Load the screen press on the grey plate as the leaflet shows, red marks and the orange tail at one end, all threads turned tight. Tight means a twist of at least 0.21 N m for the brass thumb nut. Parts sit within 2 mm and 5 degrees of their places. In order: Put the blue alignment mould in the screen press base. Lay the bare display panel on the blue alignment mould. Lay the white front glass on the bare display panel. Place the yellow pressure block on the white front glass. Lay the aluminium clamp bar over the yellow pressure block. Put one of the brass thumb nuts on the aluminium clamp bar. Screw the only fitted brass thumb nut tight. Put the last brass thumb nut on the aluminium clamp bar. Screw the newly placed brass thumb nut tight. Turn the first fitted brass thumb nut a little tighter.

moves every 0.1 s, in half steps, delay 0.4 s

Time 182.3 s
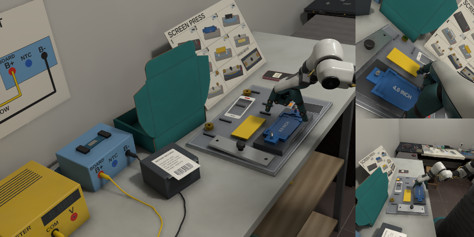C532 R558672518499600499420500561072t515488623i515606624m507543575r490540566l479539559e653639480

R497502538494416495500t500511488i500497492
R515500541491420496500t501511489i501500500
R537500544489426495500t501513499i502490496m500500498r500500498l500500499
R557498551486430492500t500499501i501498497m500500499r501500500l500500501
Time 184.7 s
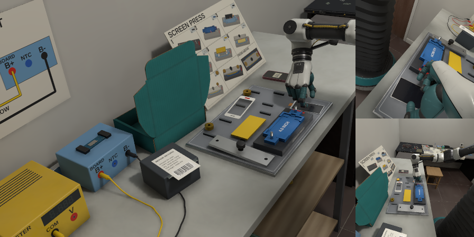C532 R584685549522597487447500415032t516514609i515580610m507543574r490540566l478539560e629615518

Rt499500501
hold
hold
Rt500505499i501495499
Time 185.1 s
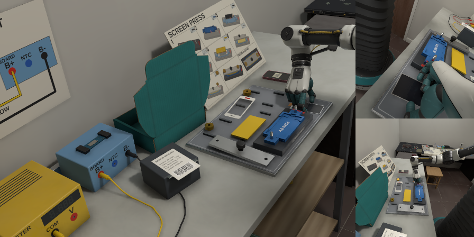C532 R584689549522597486447500415032t516514608i516579609m507543574r490540566l478539560e624616516

Rt500505498
hold
Rt499501500i500499500
Rt499502500i500498500m500500497r500501498l501500498
Rr500500497
Rm500500497l501500497
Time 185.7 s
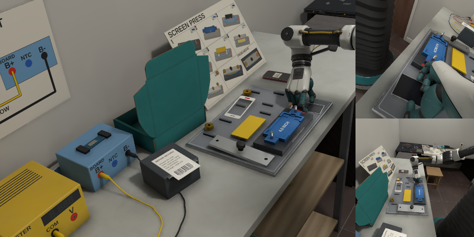C532 R584689549522597487447500415030t517516607i516578608m507543574r490540566l478539560e624616516

Rm500500497r500500497
hold
Rm500500497r500501498l500501498
R501500496
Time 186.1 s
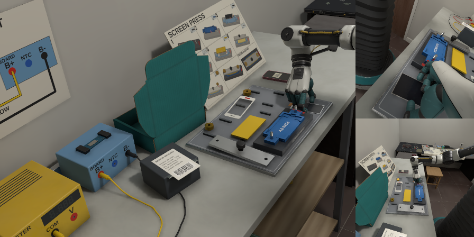C532 R584689549522597487447500415030t517516607i516578608m507543571r490540563l479539557e624616516

R501498496
R499488494
R496474492500504500500
R485454487503514502500
R473440476508526503500
R463430466509536504500
R455424457510544507500
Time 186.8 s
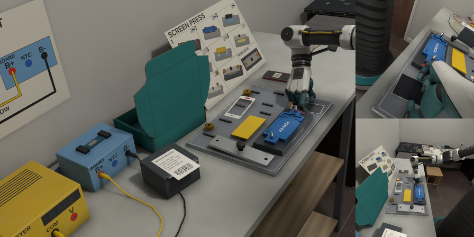C532 R583689549522597486447500415030t516516607i516579609m507543568r490541561l479540555e627616517

R442430450510552507500
R429448441511562508500
R424470435510570510500
R432484438506570512500
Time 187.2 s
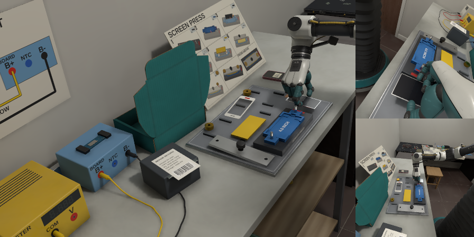C532 R579679545519597488435503424030t516516607i516579609m507543568r490541561l479540555e639613519

R439492441503568512500
R455496447499572512500
R474498451493576510500
R490506456489580509500
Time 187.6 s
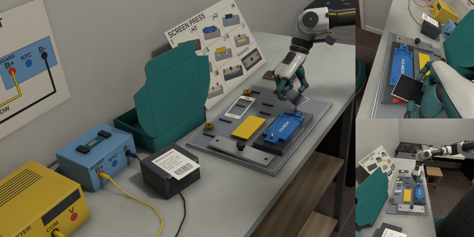C532 R564669534509599490408504461030t516516607i516578609m507543568r490541561l479540555e655605522

R496528458484582508500
R499544460482580504500
R498548466483566503500
R498538476487546501500
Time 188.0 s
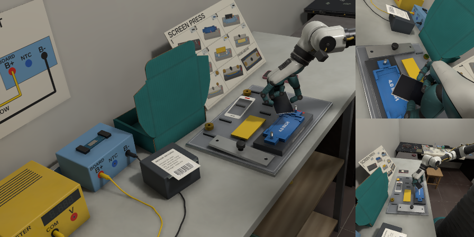C532 R556669525498599488400499503030t516516607i516579609m507543568r490541561l479540555e659613514

R498522486
R498506496498508499500
hold
hold
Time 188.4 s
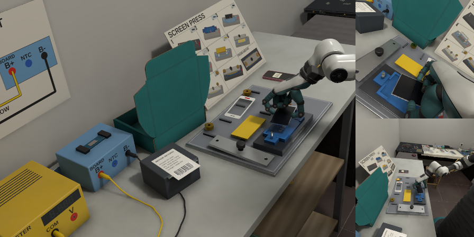C532 R556677516485597480417499556030t516516607i516579609m507543568r490541561l479540555e660633488

hold
hold
R500502497499500502500
R501508498496502502500
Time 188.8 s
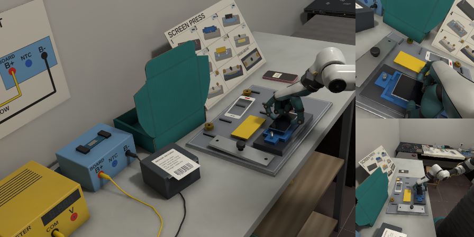C532 R556679516484596479421500561030t516516607i516579609m507543568r490541561l479540555e660634486

R503514500495502504500
R500516500
R501514498498500503500
R498508496
hold
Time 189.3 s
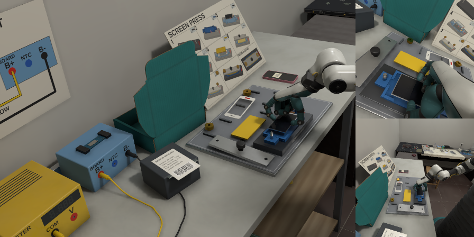C532 R556680515483596478421500562030t516516607i516579609m507543568r490541561l479540555e660634486

R498500499
hold
hold
hold
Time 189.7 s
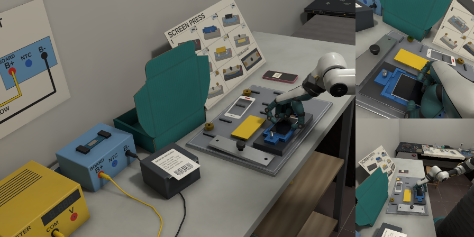C532 R556683515481595476421500562030t516516607i516579609m507543568r490541561l479540555e661634486

hold
hold
R498498499t501501500i499498499
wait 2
Rt500501500i500499500
Rt499500500i500500501
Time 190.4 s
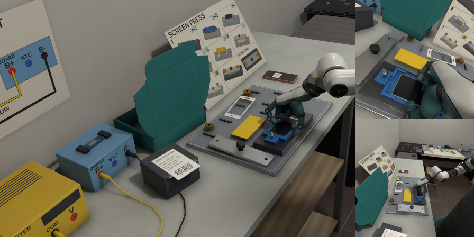C532 R556683516481595476421500562030t516516607i516579609m507543568r490541561l479540555e661634486

Rt499498503i500502504
hold
hold
hold
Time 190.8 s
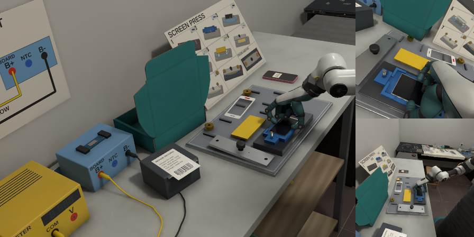C532 R556683516481595476421500562030t517516608i516578609m507543568r490541561l479540555e661634486

R500500500i499502500
R502496501t499498501
R502482501504500495500t499497501i499502500
R503462502511500491500
R500448500521500485500m500500502r500500502l500500502
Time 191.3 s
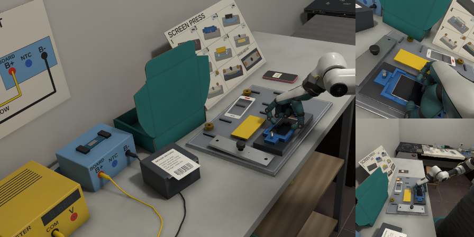C532 R556682516481595476421500562031t516515610i516579612m507543568r490541561l479540555e661634486

R497450498527500480500m500500504
R495462494523500482500m500500505r500499504
R496478495514500488500m500500504r500500502l500500502
Rr500500502
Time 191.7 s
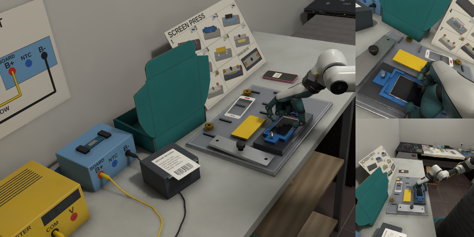C532 R557678517485597481421500562035t515513611i515581612m507543568r490541561l479540555e660634487

Rr500500502
Rm500500501l500499501
R496498502
R485500517
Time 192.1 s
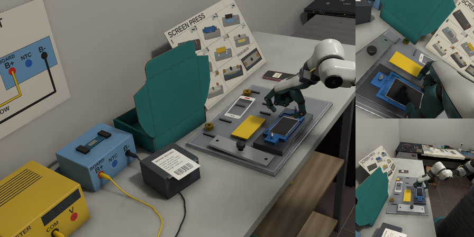C532 R557672516494600493421500562035t515512611i515581612m507543573r490540564l478540557e655638481

R470500538l501500501
R453502565501500498500
R441504584504498498500
R436504594503498500500
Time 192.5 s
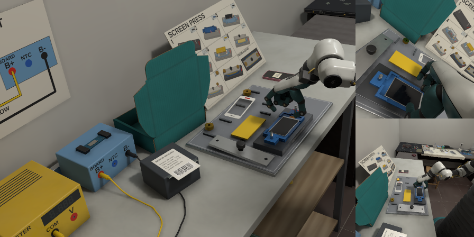C532 R557672517494600493421500562035t515512611i515581612m507543574r490540566l478539559e655638482

R435502596499498502500
R435500596496500505500
R438504591494500505500
R448516578494498505500
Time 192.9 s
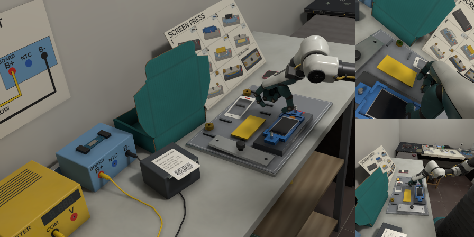C532 R547673531496600494421500561035t515512611i515581612m507543574r490540566l479539560e642636491

R457526565495498506500
R470530545496500505500
R479524529498500503500
R489512512
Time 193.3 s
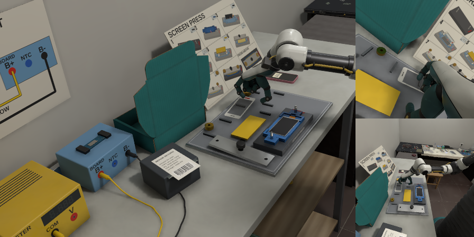C532 R536674547494599491421501561035t515512611i515581612m507543574r490540566l479539560e629633498

hold
hold
hold
R501496498
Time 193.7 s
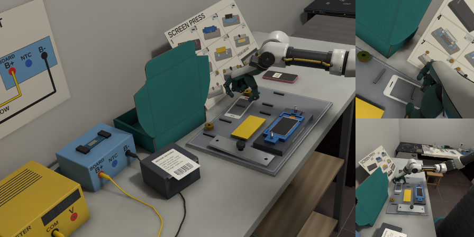C532 R529680558491599487420501560035t515512611i515581612m507543574r490540566l479539560e617629501

R500504497
R499516494500496503500
R500528493
R501532496502496501500
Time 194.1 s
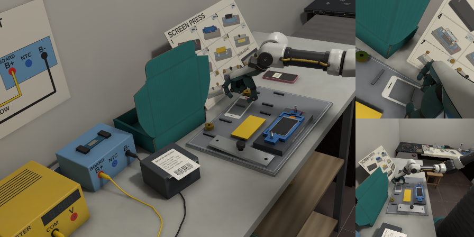C532 R529681559491599487420500560035t515512611i515581612m507543574r490540566l479539560e616629501

R501528498
R501518498
R501508498
Rt500501499
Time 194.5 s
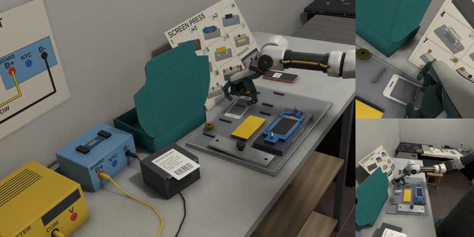C532 R529684558490599487419499559035t515512611i515581612m507543574r490540566l479539560e616629500

Ri500499499
Ri500499500
R501500498t499501500
Ri500498500
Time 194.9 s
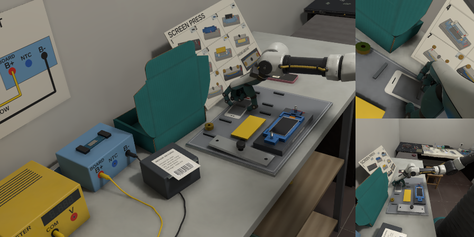C532 R529688558490599487418499558035t515512611i515582612m507543574r490540566l479539560e614629499

Rt500504500i501495499m500500498r500500498l500500499
Ri501494499m500500497r500500497l500500497
Rt500504500i501495499m500500497
Rm500500497r500500497l500500497
Rm500500497r500500497l500500498
Ri500497500m500500497r500500497l500501498
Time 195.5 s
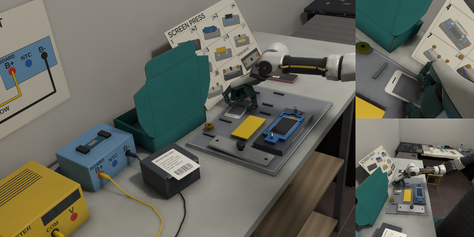C532 R528689558490599487418499558034t516513610i515581611m507543573r490540565l479539559e614629499

hold
R502498497m500501498r500501498l500501498
R502496497
R502490497t500503500i500498500r499501499
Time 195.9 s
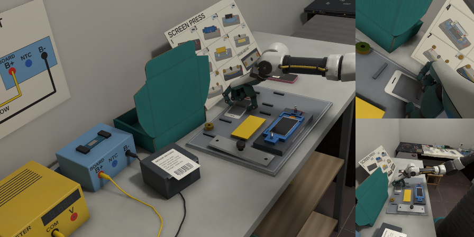C532 R528688559490599488418499558034t516513610i516580610m507543568r490540561l479540555e614629499

R504480495
R508462489i500498500l501500501
R515442476m500500501r500501501
R523430465501500498500
R527424456501500498500r500500501
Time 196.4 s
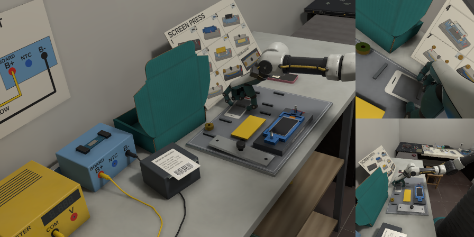C532 R529688558490599487418499558033t516514610i515579611m507544567r490541559l478541553e614629499

R535432446502502497500
R544450430502502497500
R552470415502502497500
R562486402497502500500
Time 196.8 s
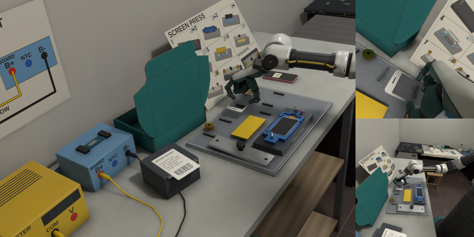C532 R532677554490599488419499558032t516515610i515579611m507544568r490542560l479541554e625631501

R564500398492502504500
R563512407489502509500
R553528420487502508500
R542544436487502508500
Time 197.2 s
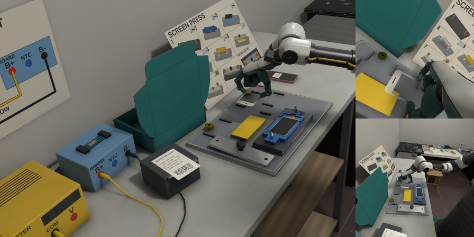C532 R539669542492599491419499559032t516515610i515579611m507544568r490541560l479541554e636632499

R528548451491502506500
R522540464494500505500
R513526475496500502500
R507512488497500500500
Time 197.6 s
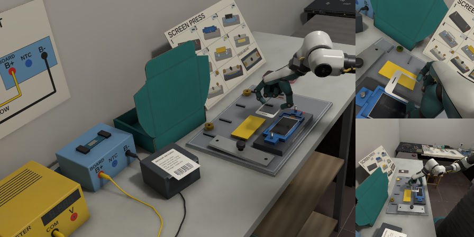C532 R551671524487598485421499561032t516515610i515579611m507544568r490541560l479541554e654632494

hold
hold
hold
R497498500504500498500
